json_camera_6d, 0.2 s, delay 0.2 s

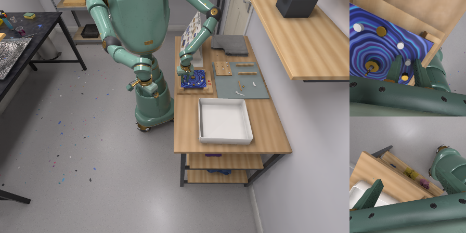R -137 -96 977, 1 58 81, -76 -52 38, 110. L 73 -258 1323, 1 57 82, -98 16 -10, 26. Base. Camera 1797, -2 -58 -82
{"right": {"position": [-0.137, -0.096, 0.977], "rotation": [-0.645, 0.626, -0.438, -0.764, -0.519, 0.384], "gripper": 0.110}, "left": {"position": [0.073, -0.258, 1.323], "rotation": [0.189, 0.807, -0.560, -0.982, 0.164, -0.096], "gripper": 0.026}, "base": [0.000, 0.000, 0.000]}

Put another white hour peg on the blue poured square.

{"right": {"position": [-0.137, -0.096, 0.978], "rotation": [-0.646, 0.625, -0.438, -0.763, -0.521, 0.384], "gripper": 0.110}, "left": {"position": [0.086, -0.271, 1.307], "rotation": [0.238, 0.798, -0.554, -0.971, 0.202, -0.125], "gripper": 0.026}, "base": [0.000, 0.000, 0.000]}
